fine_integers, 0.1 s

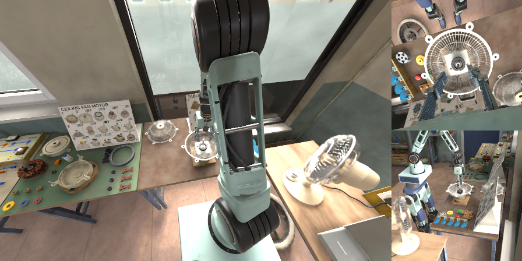R 445 -12 194, 0 0 -100, 0 100 0, 65. Base. Camera -3 122 788, 65 -12 -75, -18 -98 0
44467,-1153,19391,4,31392,-6,6491,0,0,0

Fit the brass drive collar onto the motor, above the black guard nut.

45975,-4568,22112,29,31418,-13,3889,-16,24,0
